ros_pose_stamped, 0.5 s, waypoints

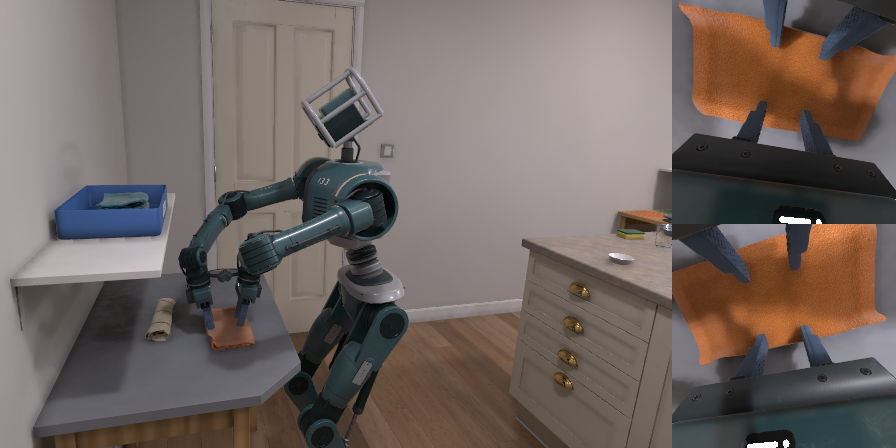R 448 1 792, -21 1 -98, 0 100 1, 47. L 360 3 793, 21 0 -98, 1 -100 0, 47. Base. Camera 514 1330 1426, -32 -92 -24, -95 32 4
right_pose: {position: {x: 0.4477, y: 0.0015, z: 0.7920}, orientation: {x: 0.002, y: -0.995, z: -0.007, w: 0.104}}
right_gripper: {position: 0.0470}
left_pose: {position: {x: 0.3596, y: 0.0025, z: 0.7926}, orientation: {x: 0.995, y: 0.003, z: 0.104, w: 0.001}}
left_gripper: {position: 0.0470}
base: {forward: 0.0000, left: 0.0000, turn_left: 0.000}

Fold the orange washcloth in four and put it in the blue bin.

right_pose: {position: {x: 0.4465, y: -0.0002, z: 0.7805}, orientation: {x: 0.002, y: -0.995, z: -0.007, w: 0.103}}
left_pose: {position: {x: 0.3580, y: 0.0003, z: 0.7820}, orientation: {x: 0.995, y: 0.003, z: 0.104, w: 0.001}}
base: {forward: -0.0004, left: 0.0000, turn_left: 0.000}
